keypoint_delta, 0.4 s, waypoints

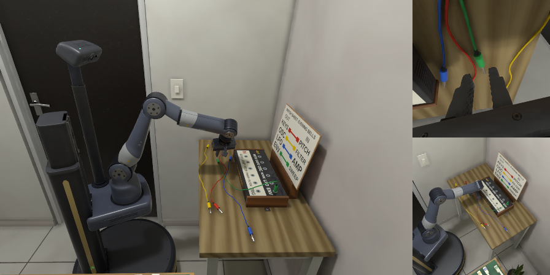R 93 623 1022, -11 88 45, -97 0 -24, 23. Base. Camera 696, 1 46 89, 100 -3 0

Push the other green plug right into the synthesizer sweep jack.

R497538517498500498507500501
